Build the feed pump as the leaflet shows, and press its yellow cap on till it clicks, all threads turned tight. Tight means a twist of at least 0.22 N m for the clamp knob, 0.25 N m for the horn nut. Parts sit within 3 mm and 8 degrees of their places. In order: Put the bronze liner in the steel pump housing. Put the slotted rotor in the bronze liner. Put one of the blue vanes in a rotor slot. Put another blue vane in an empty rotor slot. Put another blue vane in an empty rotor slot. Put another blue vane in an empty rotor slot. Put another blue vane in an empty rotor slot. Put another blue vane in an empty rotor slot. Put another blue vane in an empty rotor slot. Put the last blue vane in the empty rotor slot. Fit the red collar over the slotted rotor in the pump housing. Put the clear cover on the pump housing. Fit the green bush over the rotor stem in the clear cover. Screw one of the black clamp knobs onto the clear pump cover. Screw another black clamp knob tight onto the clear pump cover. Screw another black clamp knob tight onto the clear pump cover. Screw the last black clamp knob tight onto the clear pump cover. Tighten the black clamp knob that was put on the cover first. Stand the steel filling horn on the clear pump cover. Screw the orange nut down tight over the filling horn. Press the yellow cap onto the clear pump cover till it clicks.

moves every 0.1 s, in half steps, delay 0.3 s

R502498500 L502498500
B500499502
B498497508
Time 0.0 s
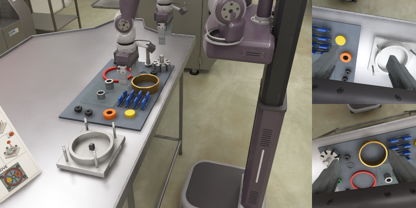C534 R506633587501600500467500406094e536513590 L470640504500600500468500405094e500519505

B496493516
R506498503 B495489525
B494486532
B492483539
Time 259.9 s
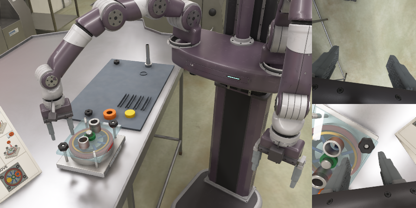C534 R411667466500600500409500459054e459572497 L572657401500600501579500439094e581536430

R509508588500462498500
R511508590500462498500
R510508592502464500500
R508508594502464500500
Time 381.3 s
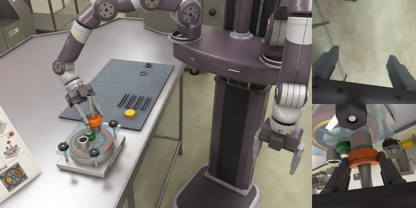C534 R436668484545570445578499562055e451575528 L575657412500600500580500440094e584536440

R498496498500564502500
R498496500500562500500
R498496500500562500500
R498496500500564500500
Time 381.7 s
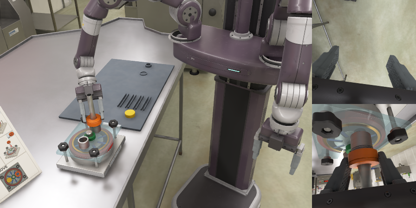C534 R435668484512570430599500517055e455565532 L575657412500600500580500440094e584536440

R498496500500562500500
R498496500500562500500
R498496500500562500500
R498496502500564500500
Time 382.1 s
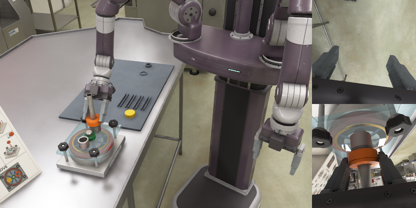C534 R434668484478570432595500468055e463561530 L575657412500600500580500440094e584536440

R498498502500562500500
R498498502500562498500
R498498502500564498500
R499496504500564500500
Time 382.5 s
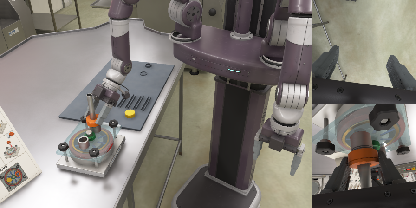C534 R433668485448570451569500427055e473559521 L576657412500600500580500440094e584536440

R499496504500564500500
R499496504500564500500
R499496504498562500500
R499496506498562500500
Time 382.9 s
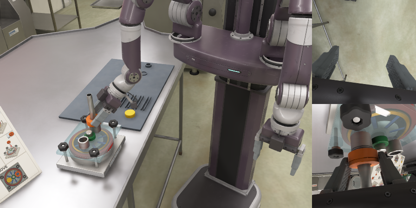C534 R433668486432571482526501403055e482560509 L576657412500600500580500440094e584536440

R501496506500564502500
R501498506500564502500
R501498506500564502500
R503498506500562502500
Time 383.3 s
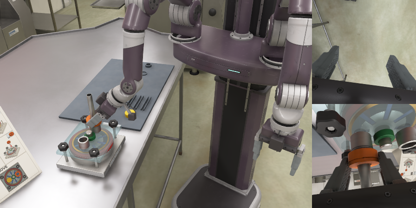C534 R433668486432571517477501403055e486561497 L575657412500600500580500440094e584536440

R503498506500564502500
R503498506500564502500
R505498507500564502500
R505498507500564502500
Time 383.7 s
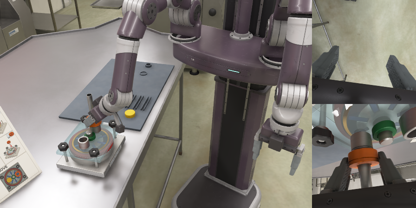C534 R433668487448571547434501425055e485566490 L575657412500600500580500440094e584536440

R507498507500564502500
R507498505500564502500
R507498505500564502500
R507498505500564502500
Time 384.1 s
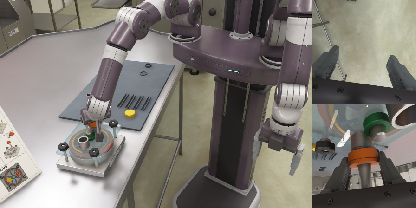C534 R434668488477571567406501466055e479577488 L575657412500600500580500440094e584536440

R507498505502548500500
hold
R505498505500504502500
hold
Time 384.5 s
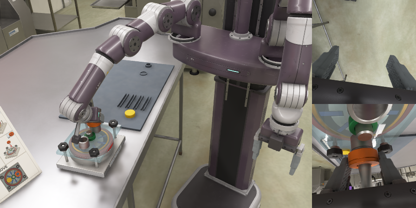C534 R435668488510571570401501513055e471592491 L575657412500600500580500440094e585536440

hold
hold
R504496502500500500500
hold
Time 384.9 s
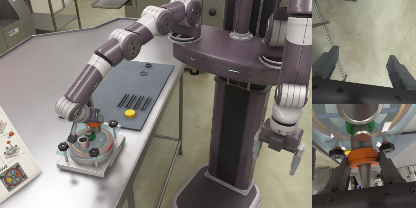C534 R435668488512571570401501517055e470595492 L575657412500600500580500440094e585536440

hold
hold
R504498502
hold
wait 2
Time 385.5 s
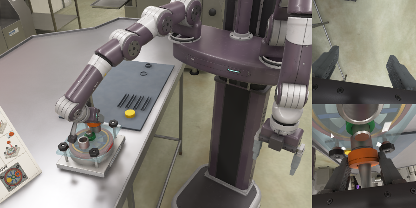C534 R435668488512571570401501517055e470596492 L575657412500600500580500440094e584536440

R504498502500500500513
hold
hold
R499496504500478502500
R497498506502446502500
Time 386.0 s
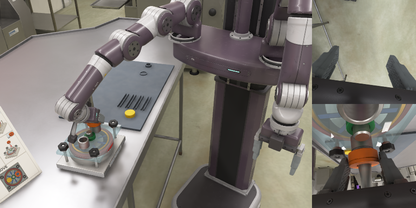C534 R435668488513571570401501517068e470596492 L575657412500600500580500440094e584536440

R498496504500428502500
R496496499500422500500
R496496498500422500500
R496496498500422500500
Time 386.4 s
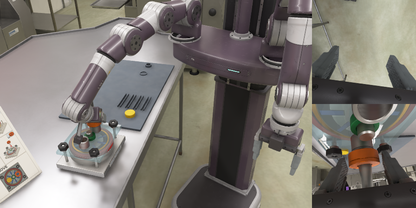C534 R435669488499570571400500498068e473589490 L575657412500600500580500440094e584536440

R496496499500422500500
R496498499498424500500
R496498498498424500500
R497498496500424500500
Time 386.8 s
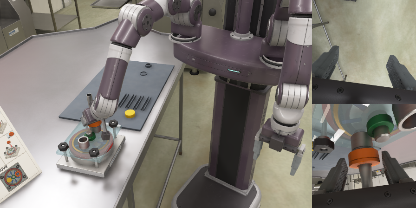C534 R434668488459570558418501442068e482573488 L576657412500600501580500440094e584536440

R497498496500422500500
R499498496500422500500
R499498496500422500500
R499498496500422502500
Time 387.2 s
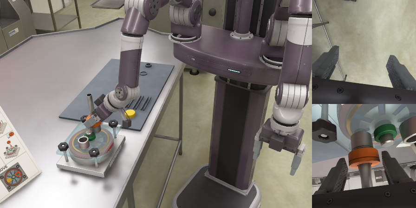C534 R433668487434571526464501407068e486563493 L576657412500600501580500440094e584536440

R499498496498422502500
R501496494498422500500
R501496494498422500500
R501496496498420502500
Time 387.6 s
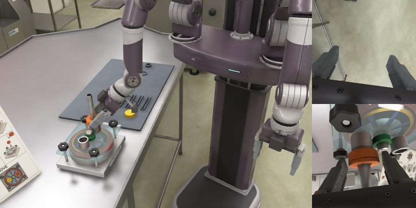C534 R433668486431571486521501402068e484560505 L576657412500600501580500440094e584536440

R501496496498420502500
R500496498498422500500
R500496498500422500500
R500496500500420502500
